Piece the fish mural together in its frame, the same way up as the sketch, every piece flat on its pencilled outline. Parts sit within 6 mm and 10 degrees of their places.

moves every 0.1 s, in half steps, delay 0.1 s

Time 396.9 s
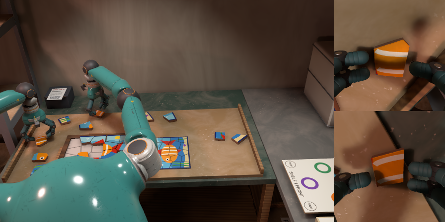C533 R406716583500600500546500589043t500470630i512530631m488529631e454666526 L354715533500600500411500455046t500532630i512469630m488469631e315657468

L494516502498490500500
L496516502
L500514500500498500500t500497500i500504500m500504500
L500508500i500505500m500505500
Lt500494500i500505500m500505500
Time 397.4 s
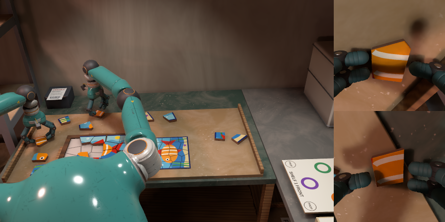C533 R406716583500600500546500589043t500470630i512530631m488529631e454666526 L353718534500600500413500450043t500531630i512470630m488471631e315659468

Lt500495500i500505500m500505500
Lt500498500i500505500m500505500
Lt500499498i500502499m500502499
Lt500494497i500505498m500505498
Lt500489495i500507497m500507497
Li500508497m500508497
Lt500488495i500509497m500509497
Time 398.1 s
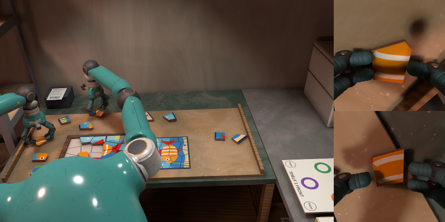C533 R406716583500600500546500589043t500470630i512530631m488529631e454666526 L353718534500600500413500450038t500529630i512474631m488474631e315659468

L500498500
L500496500
L500494500
L500492500
L500488500
L500480500
L502472498500502500500
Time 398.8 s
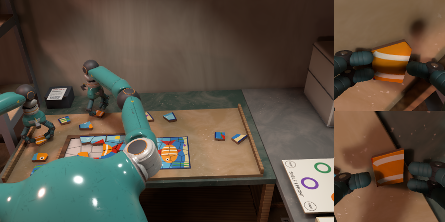C533 R406716583500600500546500589043t500470630i512530631m488529631e454666526 L353716533500600500413500450038t500529630i512474631m488474631e315657468

L514470493500512500500
L531474486500528500500
L557484475500554500500
L582494462500576500500
L594498457500588500500
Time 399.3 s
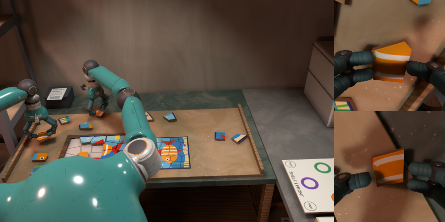C533 R406716583500600500546500589043t500470630i512530631m488529631e454666526 L362710529500600500402500479038t500529630i512474631m488474631e317655469

L601500453500594500500
L599500453500594498500
L599500453500594498500
L599500455500592500500
L599498455500592500500
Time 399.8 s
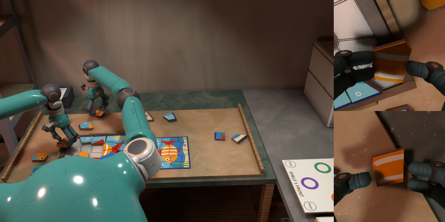C533 R406716583500600500546500589043t500470630i512530631m488529631e454666526 L390710516500600500423500564038t500529630i512474631m488474631e328656476

L599498455500592498500e557498523
L595500455500590498500
L574500464500572500500
L555498475500552498500
L531502486500528498500
